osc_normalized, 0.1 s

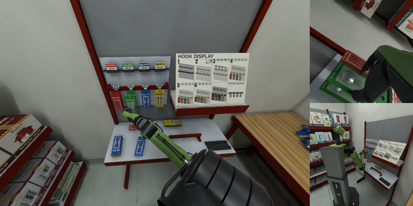R 566 -295 307, 77 -63 -5, 63 78 -3, 26, tips 15 18 124, 15 74 125, 7 45 63, -10 43 56. Base. Head -44 38. Camera 112 -61 732, 56 -55 -62, -70 -71 0

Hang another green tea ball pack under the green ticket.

[0.017, -0.014, -0.003, -0.005, -0.005, -0.008, 0.79, 0.000, 0.000, 0.000, 0.000, 0.000, 0.000, 0.000, 0.000, 0.000, 0.000, 0.000, 0.000, 0.000, 0.000, 0.000, 0.000, 0.000]
